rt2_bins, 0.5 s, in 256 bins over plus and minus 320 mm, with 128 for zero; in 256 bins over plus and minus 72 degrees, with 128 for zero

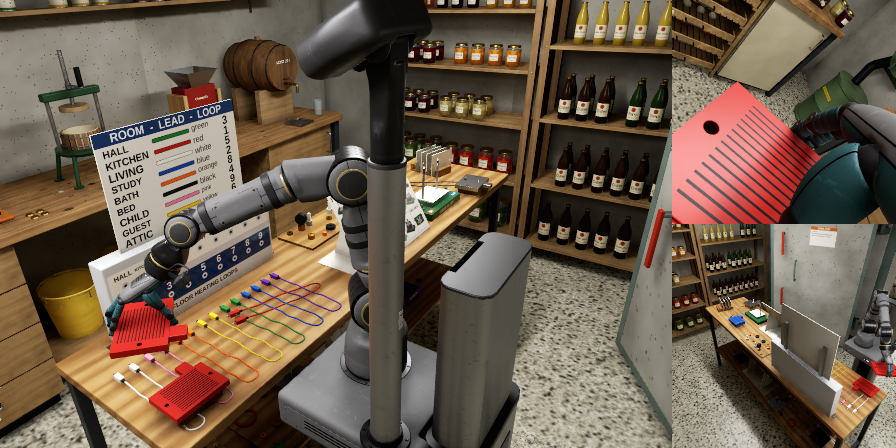R 386 310 246, -1 4 -100, 67 74 2, 81, tips 12 -18 100, 19 93 103, 3 91 104. Base. Camera -387 700 823, 55 -71 -44, -80 -59 -4

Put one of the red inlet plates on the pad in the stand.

0 128 106 133 128 129 67 0 128 128 128 128 128 128 128 128 128 128 128 128
